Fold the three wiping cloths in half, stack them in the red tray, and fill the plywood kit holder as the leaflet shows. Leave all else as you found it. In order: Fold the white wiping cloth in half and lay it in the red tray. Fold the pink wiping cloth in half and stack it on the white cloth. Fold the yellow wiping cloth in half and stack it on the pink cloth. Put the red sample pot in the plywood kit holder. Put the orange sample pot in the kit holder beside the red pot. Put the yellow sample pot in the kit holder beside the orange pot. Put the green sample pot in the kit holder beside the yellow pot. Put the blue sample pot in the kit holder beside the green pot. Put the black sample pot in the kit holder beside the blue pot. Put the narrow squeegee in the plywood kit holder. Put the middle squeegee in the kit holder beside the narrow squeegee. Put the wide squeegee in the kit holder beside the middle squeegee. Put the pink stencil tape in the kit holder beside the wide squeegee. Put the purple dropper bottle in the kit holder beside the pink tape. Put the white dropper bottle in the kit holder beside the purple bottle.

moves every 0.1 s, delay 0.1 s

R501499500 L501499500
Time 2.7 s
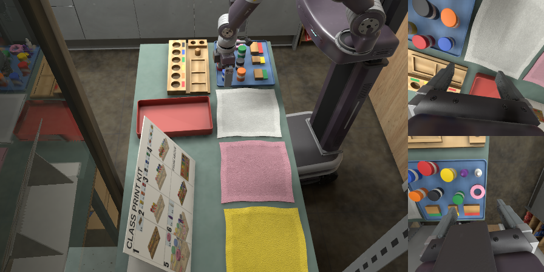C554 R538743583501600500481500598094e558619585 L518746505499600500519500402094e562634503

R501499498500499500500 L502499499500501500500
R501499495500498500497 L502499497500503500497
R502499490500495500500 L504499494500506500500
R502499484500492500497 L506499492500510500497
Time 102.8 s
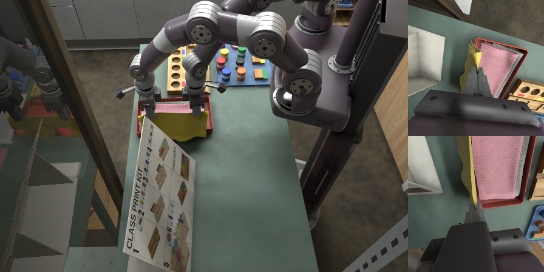C554 R491748462500600499491501600005e536643488 L450747458500600499491501600004e500643450

R499503521499500500500 L499503520499500501500
R500505521499500500500 L499504520
R499505521499500500500 L499504520499500500500
R499505520499500500500 L499505519499500500500
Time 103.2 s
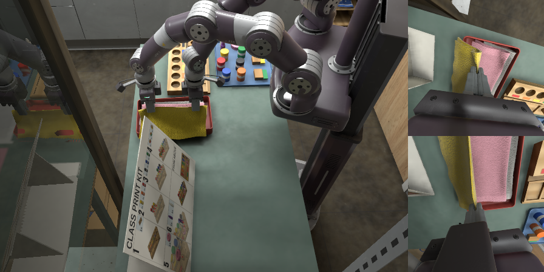C554 R491750470500600497491503600005e534642493 L449749467500600497491503600004e499646455

R499505520498500500500 L499505519498500501500
R499506519 L500506518498500501500
R500508518498500500500 L500508518498501500500
R500510517498501500500 L500510516498501500500
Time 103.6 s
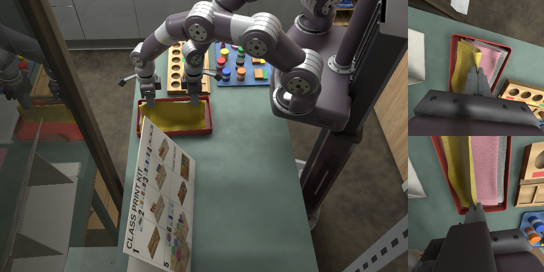C554 R490753478500600495490505599005e532643498 L448752474500600495490505599004e499651461

R500512515497501500500 L500512515498500500500
R499513514497500500500 L499513514498500500500
R499514513497500500500 L500514513497500500500
R500515513 L500515512497500501500
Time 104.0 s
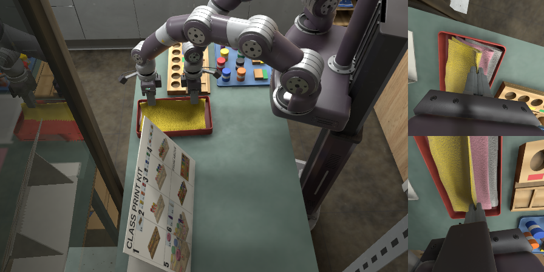C554 R489759485501600491491509599005e529646502 L448758481501600491491509599004e498659465

R500516512498500500500 L500515512497501501500
R500515511497500501500 L500515511
R500514509 L500514509498500500500
R500513508498500500500 L501513507498500500500
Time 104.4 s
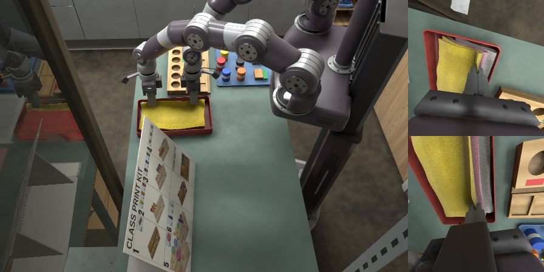C554 R489766489500599488491512599005e527651505 L447764485500599488491512599004e498668469

R500509505 L501509505
R501505503 L501505503
L501502502
R501500501
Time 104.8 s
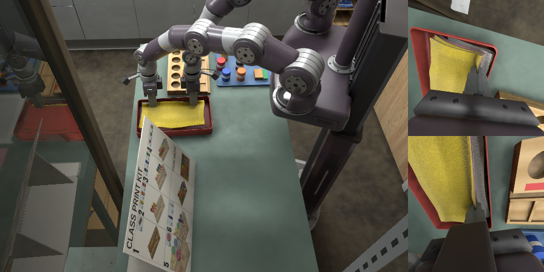C554 R489769491501599486491514599005e526654507 L447768487500599486491514599004e498672470

hold
L501499500
hold
R501499500500500500510 L501499500500500500510
R501499500499500500503 L501499500499500500503
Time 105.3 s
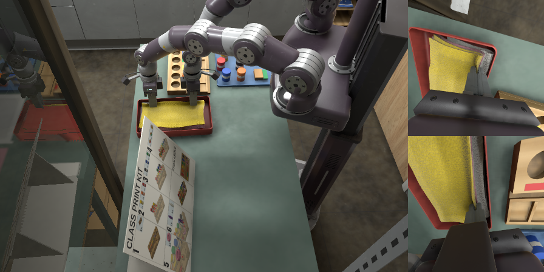C554 R489769491501599486491514599010e526654507 L447768487500599486491514599014e498672470

R501499501499500500510 L501499501499500500506
hold
R502497502500500501506 L501497501500500500505
R501488502502500501500 L501489503502500500500
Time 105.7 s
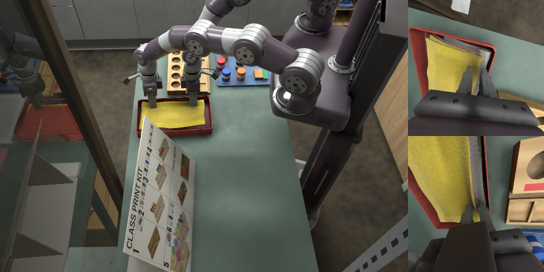C554 R489769492500599486490514598025e526653507 L447768488501599485491515598024e498672471

R501479503503500500503 L501479504503500500504
R502473505505500500500 L502471503504499500500
R504470507506498500505 L504469500505499500505
R508472511506494501500 L509471495506497500500
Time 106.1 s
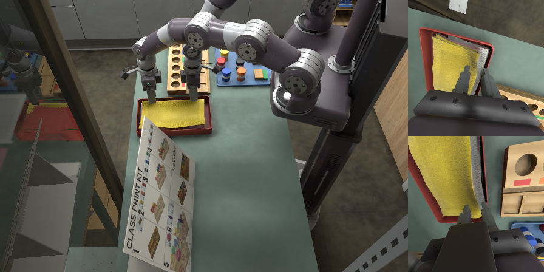C554 R489759494500600492489508599033e529644507 L448758489500600491490509599033e499661469

R512476515505490501505 L514473489505495501504
R516480519504488500500 L518477485504493500500
R518483520504486500503 L520480484504492500503
R519488521503485500500 L521484482502492500500
